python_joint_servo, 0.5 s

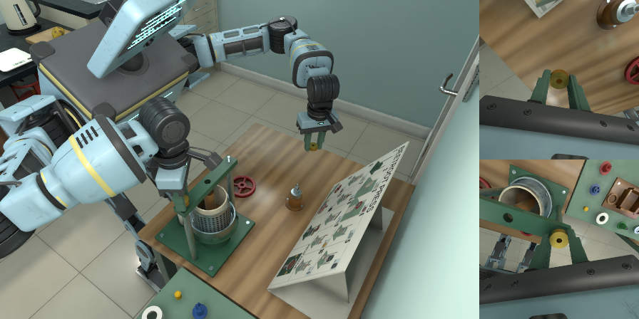R joints 141 42 -85 111 -71 102 -143, 453 -181 1021, 1 -1 -100, 55 -83 1, 28. L joints 134 48 -103 94 98 -85 1, 555 283 884, 0 0 -100, -69 -72 0, 29. Torso joints 336. Base. Camera 830 -473 1578, -43 58 -69, 82 58 -3
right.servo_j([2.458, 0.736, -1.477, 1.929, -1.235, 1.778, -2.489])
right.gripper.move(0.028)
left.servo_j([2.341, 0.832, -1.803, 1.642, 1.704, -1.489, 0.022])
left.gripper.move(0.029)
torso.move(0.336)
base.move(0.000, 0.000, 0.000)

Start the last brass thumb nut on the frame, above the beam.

right.servo_j([2.464, 0.735, -1.474, 1.924, -1.232, 1.781, -2.490])
right.gripper.move(0.000)
left.servo_j([2.501, 0.641, -1.743, 1.732, 1.870, -1.581, 0.583])
left.gripper.move(0.000)
torso.move(0.332)
